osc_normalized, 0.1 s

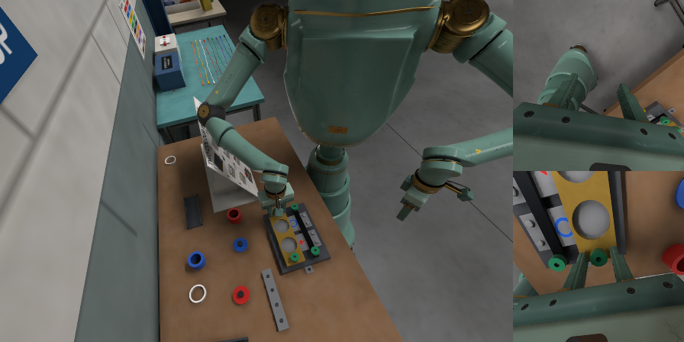R 369 -172 57, 0 0 -100, 52 -86 0, 37. L 337 225 142, -1 0 -100, 84 -54 0, 66. Base. Camera 802 -66 806, -61 -23 -76, -24 97 -10

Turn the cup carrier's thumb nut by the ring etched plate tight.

[-0.001, -0.003, 0.000, 0.002, -0.001, 0.333, 0.33, 0.000, 0.000, 0.000, 0.000, 0.000, 0.000, -0.19, 0.000, 0.000, 0.000]
